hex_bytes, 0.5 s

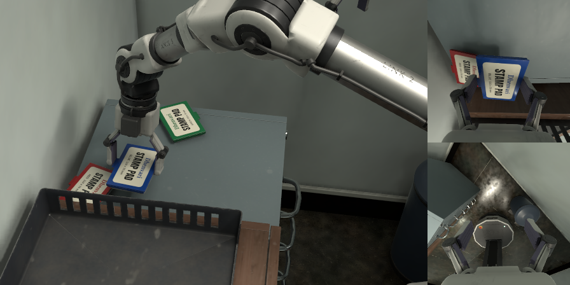R 330 797 1305, 0 100 0, 79 0 61, 96. L -134 872 874, -8 98 -19, 97 4 -25, 82. Camera 942, 1 68 73, 100 -2 0

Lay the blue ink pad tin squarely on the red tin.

8008008008008008000008214CF8C38638139D72D6
